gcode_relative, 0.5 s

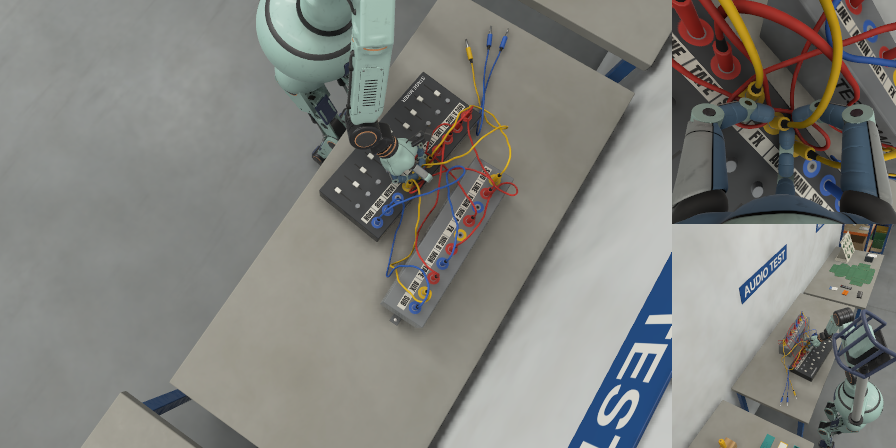R 406 -250 921, 65 18 -74, 31 -95 4, 20, tips 0 -20 132, 15 10 131, -11 10 130. Base. Camera 433 -694 2143, -11 17 -98, 84 54 0

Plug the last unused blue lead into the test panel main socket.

G91 G1 X-40.7 Y21.6 Z95.1 A5.9 B3.8 C-3.5 S31.2
M100 (thumb) 0.0 -0.3 -0.6
M100 (index) 1.2 0.3 1.1
M100 (middle) -0.5 -2.7 -0.2
